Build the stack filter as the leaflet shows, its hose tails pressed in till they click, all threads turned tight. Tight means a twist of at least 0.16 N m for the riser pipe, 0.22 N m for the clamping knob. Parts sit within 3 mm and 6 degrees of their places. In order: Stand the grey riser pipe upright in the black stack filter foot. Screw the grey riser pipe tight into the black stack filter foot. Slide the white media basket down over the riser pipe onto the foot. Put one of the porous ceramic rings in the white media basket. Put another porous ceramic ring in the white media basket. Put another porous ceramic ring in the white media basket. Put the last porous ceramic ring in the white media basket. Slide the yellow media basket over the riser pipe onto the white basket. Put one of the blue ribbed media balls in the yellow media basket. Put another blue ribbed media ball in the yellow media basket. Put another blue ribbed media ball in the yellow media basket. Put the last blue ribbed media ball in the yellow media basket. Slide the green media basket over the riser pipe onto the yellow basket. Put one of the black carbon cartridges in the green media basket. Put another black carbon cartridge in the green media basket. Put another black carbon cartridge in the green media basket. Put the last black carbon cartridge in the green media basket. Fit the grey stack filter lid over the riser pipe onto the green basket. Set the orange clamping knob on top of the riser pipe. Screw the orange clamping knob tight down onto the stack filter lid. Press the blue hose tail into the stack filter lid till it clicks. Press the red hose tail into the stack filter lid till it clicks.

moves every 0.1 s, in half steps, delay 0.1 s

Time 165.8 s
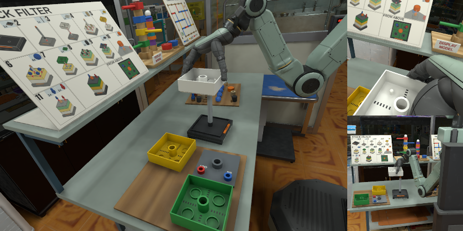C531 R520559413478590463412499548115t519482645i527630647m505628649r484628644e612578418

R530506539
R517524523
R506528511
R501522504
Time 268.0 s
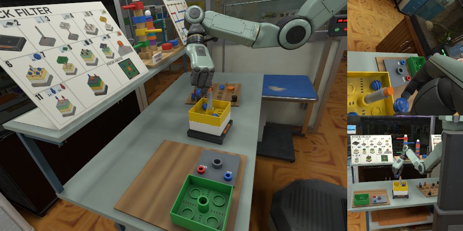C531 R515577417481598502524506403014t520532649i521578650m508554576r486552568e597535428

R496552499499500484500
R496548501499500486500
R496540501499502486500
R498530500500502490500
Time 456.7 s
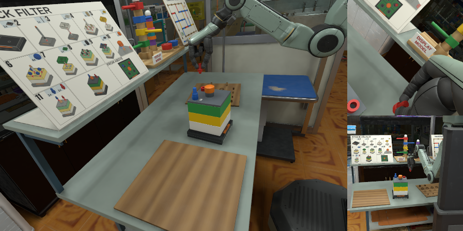C531 R521560450496600502402495520001t519542648i522569650m508554576r486551567e626546427

R502476430
R501506447500498500500
R502534461
R501550477498498500500
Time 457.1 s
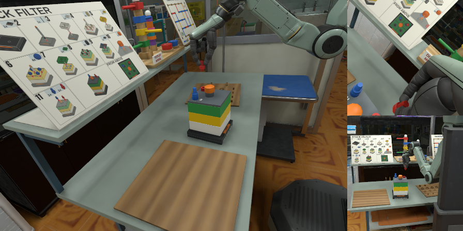C531 R521554436495600502402495518001t519542648i522569650m508554576r486551567e626546422

R500554490
R502546498
R502532500
R500516500
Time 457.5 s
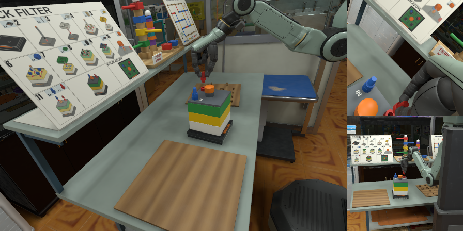C531 R521565432495600501402495517001t519542648i522569650m508554576r486551567e631548420

R500506500
hold
hold
R498500502
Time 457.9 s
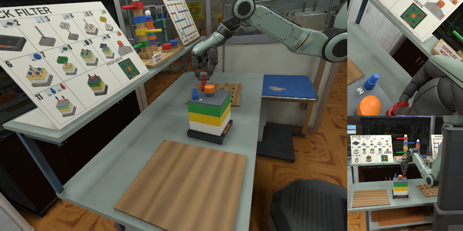C531 R521567432495600501402495517001t519542648i522569650m508554576r486551567e632549420

R499500504
R499506504
R500512502
R502514500
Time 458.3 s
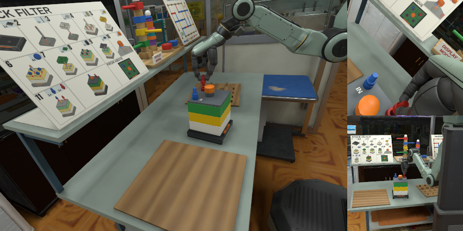C531 R521568433495600501402495517001t519542648i522569650m508554576r486551567e632549420

R500514500
R500516500
R500514500
hold
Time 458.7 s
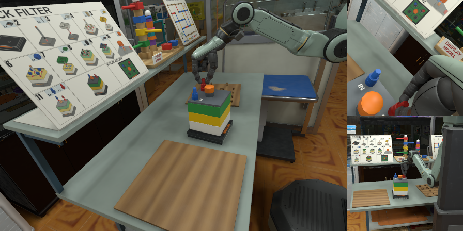C531 R521572433495600501402495517001t519542648i522569650m508554576r486551567e634549420

hold
hold
R500508500t502514496i502486495
R500516500t503516495i503484494
R500522502t503516495
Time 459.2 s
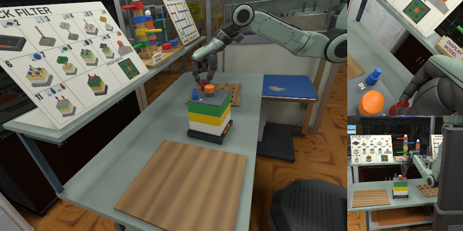C531 R521573433494600501402494517000t519542648i522569650m508554576r486551567e634550420

R502528502i503484494
R502534500
R500540500
R500538500
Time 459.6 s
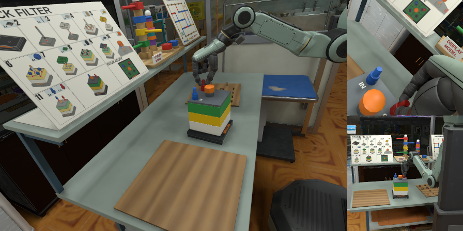C531 R521574433493600502402493517000t520543648i522568649m508554576r486551567e635550420

R500538500
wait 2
R500528502
R500520500
R500510500
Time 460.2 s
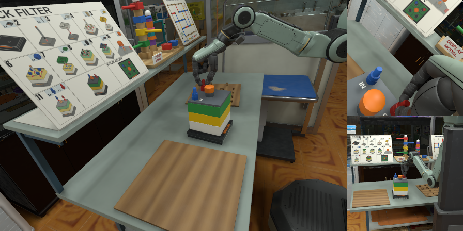C531 R521574433493600501402493517000t520543648i522569649m508554576r486551567e635550420

R500500500
R500494500
R500490500t501516495
Rt501511497i501489497
